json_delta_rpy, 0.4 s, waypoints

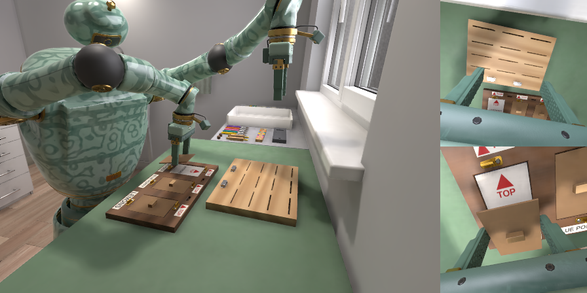R 382 119 60, -9 -4 -100, 33 -94 1, 75. L 681 188 294, 7 2 -100, 27 -96 0, 86. Base. Camera 926 -443 377, -53 78 -34, 82 57 2

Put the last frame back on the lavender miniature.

{"right": {"position": {"x": 5.1, "y": 1.9, "z": -1.5}, "rotation": {"roll": -0.2, "pitch": 0.5, "yaw": -0.1}, "grip": 0.65}, "left": {"position": {"x": -0.3, "y": 0.1, "z": 0.1}}, "base": {"forward": 0.1, "left": 0.1, "turn_left": 0.0}}
